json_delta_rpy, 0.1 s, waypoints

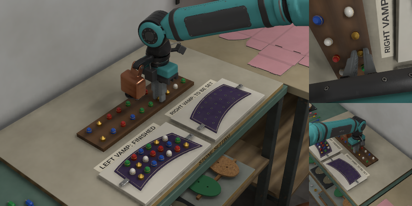R 583 324 845, 0 0 -100, -94 -33 1, 13. Camera -405 901 1648, 70 -40 -59, -51 -86 -3

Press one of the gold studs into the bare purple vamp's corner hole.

{"arm": {"position": {"x": -0.4, "y": -0.3, "z": 14.5}, "grip": 0.00}}
